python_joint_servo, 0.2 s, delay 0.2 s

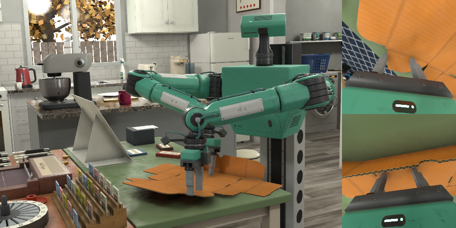R joints 98 21 -107 115 78 -74 95, 497 -16 16, 21 0 -98, -1 100 0, 66. L joints 97 20 -106 64 97 -78 -31, 756 145 48, 9 3 -100, -96 -27 -10, 59. Torso joints 516. Base. Camera 1717 887 457, -75 -64 -15, -65 76 -4
right.servo_j([1.716, 0.361, -1.876, 2.001, 1.369, -1.296, 1.666])
right.gripper.move(0.066)
left.servo_j([1.689, 0.350, -1.856, 1.121, 1.689, -1.355, -0.545])
left.gripper.move(0.059)
torso.move(0.516)
base.move(0.000, 0.000, 0.000)

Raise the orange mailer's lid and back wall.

right.servo_j([1.688, 0.358, -1.898, 1.986, 1.338, -1.275, 1.678])
left.servo_j([1.804, 0.475, -1.902, 1.459, 1.514, -1.233, -0.447])
left.gripper.move(0.058)
base.move(0.000, 0.000, -0.001)
